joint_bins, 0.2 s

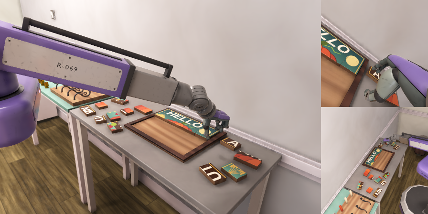R joints 4 70 120 30 -30 -42, 743 18 808, 14 4 -99, 94 29 15, 58, tips 15 11 122, 24 84 123, 6 84 123, -9 31 78, -18 33 70. Torso joints 692. Base. Camera 230 -632 1258, 36 84 -40, 92 -39 2

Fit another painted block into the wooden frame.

142 130 131 120 116 132 160 128 128 128 128 128 128 128 128 128 128 128 128 128 128 128 128 128 128 128
